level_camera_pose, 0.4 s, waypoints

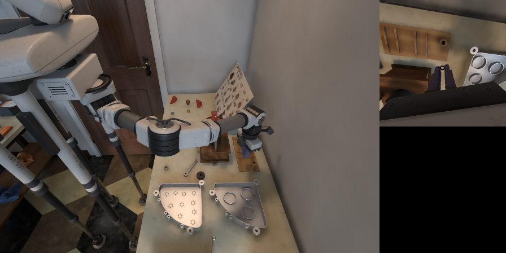R 220 673 545, 0 100 -1, 34 -1 -94, 10. Base. Camera 786, -3 67 74, 100 5 0
R555668386500600499534499406010 B500500500

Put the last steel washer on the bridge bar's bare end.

R534638394499600500557500418000
